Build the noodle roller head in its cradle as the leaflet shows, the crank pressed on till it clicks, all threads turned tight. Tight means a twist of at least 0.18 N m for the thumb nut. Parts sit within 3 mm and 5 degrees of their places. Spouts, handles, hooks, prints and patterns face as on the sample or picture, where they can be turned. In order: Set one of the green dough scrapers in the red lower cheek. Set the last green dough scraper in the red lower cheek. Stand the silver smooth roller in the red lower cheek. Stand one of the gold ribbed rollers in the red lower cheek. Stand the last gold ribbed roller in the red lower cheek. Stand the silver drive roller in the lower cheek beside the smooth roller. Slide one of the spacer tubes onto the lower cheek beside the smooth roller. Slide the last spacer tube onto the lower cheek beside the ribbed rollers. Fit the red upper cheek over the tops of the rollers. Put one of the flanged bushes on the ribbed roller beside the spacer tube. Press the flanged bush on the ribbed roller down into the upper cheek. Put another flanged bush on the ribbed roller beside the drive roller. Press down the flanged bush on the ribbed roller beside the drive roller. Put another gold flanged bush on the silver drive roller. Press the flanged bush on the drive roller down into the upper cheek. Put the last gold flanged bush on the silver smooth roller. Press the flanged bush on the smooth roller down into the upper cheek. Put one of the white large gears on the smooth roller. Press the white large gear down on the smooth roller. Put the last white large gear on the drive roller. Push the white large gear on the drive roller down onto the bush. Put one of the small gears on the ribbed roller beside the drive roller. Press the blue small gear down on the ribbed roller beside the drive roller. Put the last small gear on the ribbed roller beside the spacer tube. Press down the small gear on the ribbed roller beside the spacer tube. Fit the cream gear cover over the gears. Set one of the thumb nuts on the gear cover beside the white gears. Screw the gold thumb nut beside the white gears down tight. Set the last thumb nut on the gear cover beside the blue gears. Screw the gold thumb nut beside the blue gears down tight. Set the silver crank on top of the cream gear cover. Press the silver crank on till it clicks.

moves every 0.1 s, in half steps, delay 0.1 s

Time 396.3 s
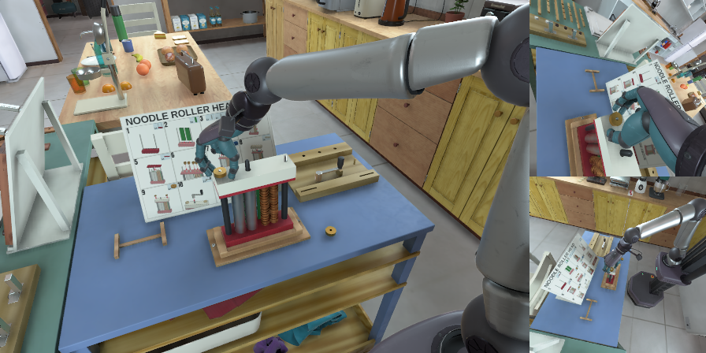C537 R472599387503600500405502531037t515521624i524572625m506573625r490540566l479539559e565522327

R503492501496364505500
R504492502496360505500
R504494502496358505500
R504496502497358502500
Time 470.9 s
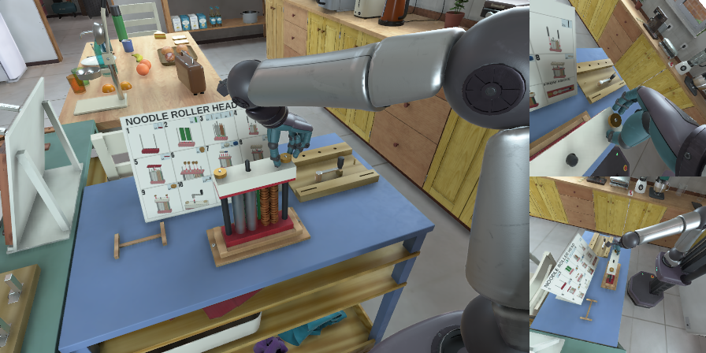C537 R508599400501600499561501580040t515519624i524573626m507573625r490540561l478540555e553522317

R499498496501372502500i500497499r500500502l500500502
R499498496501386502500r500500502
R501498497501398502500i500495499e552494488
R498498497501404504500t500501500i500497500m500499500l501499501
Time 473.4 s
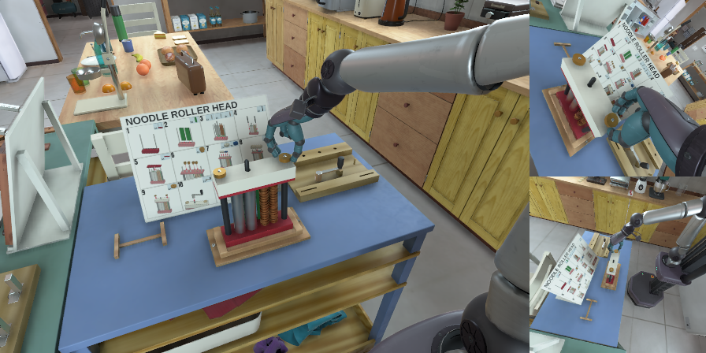C537 R508599402501600500421501562032t515523624i524567624m507573625r490540566l479539560e576519317

hold
hold
R503498493
R502498489
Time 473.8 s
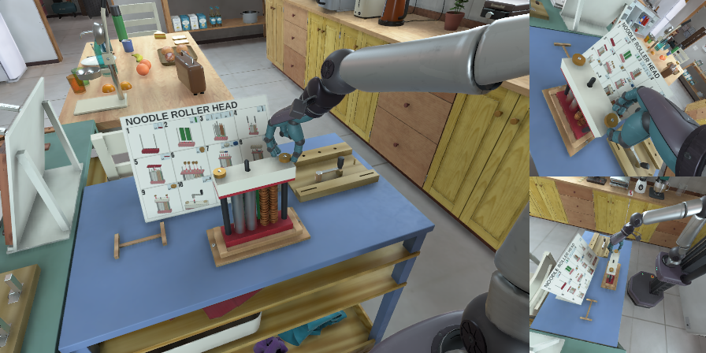C537 R508599402501600500421501562036t515521624i524572626m507573625r490540566l479539560e576519317

R503498486
R505496485
R504498488
hold
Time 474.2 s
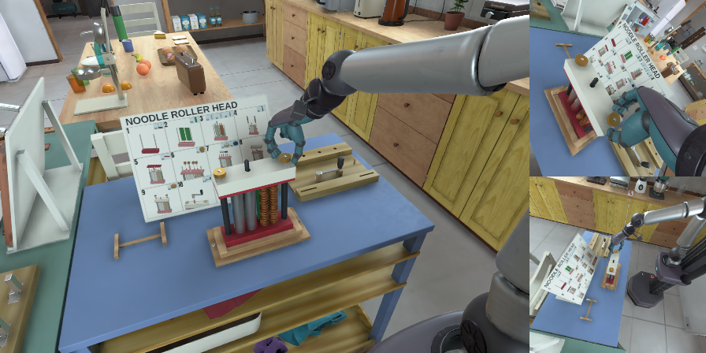C537 R508599401501600500422501562036t515521624i524572626m507573625r490540566l479539560e576519316

hold
hold
R501498497500508500500t500505501i500494500m500494500
R501498497500518500500t500511501m500489500
R501498497500542500500t500510500i500493500m500494500
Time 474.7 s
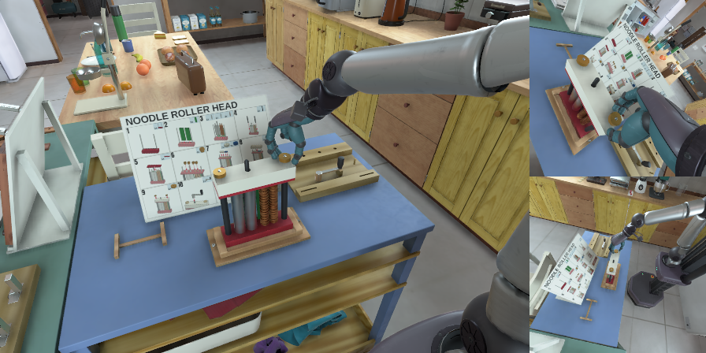C537 R508599400501600500422501563034t515522624i524571626m507571626r490540566l479539560e576518315

R501500497500564500500i500493500m500499500e478496469
R501500497502580499500t500506498i499496499m499495498r500500499l500500499
R501498497502586499500t502517494i498492497m499489496r500500497l500500497e466498474
R502498499502590499500t504526490i498487495m499484493
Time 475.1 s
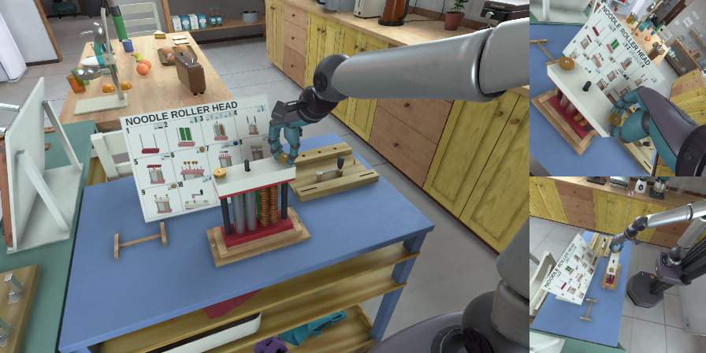C537 R508599400501600499444501583022t514529625i524565626m507567626r490540566l479539560e573518311

R502498499503594501500t504527489i498486495m499484493r500500497l501500497
R503498501503608501500t503528489i498486495m499483493r500500497
R503496501502622499500i498486495r500500497l501500498
R503496501503634498500t503528488r500500497l500500498e413522545
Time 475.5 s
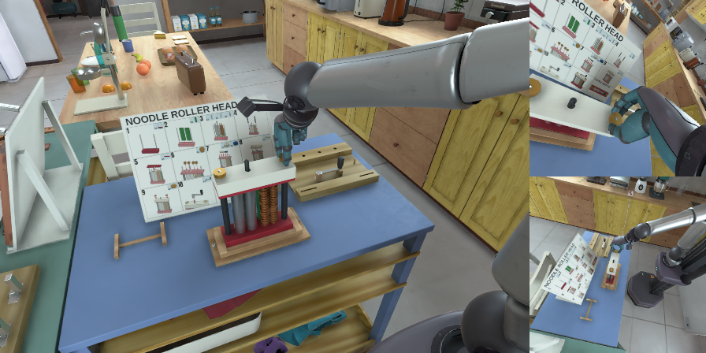C537 R507599400501600499494501600019t516531624i524564625m506566625r490540562l479539556e568518310

R503496501503638498500m500484493r500500497l500500498
R504496499503640498500t502527489i498487496m500486494l500500498
R504496499502640499500r500501498l500501498
R504496499502640499500
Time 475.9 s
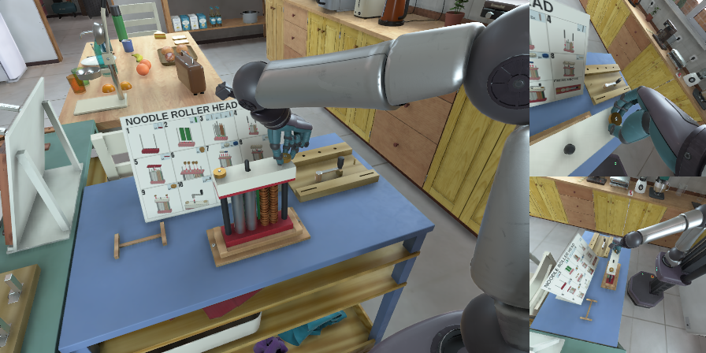C537 R507599400500600500566500575019t516531624i524564625m506565625r490540559l479540553e553522318

R503496498502634499500t502526490i497489496r500501498l500501499
R503496498499600498500t502525490m499487494r500501499l500501499
Rt501524491
R505496497498522501500t501521493i499490497m500488496r499501499l500501499
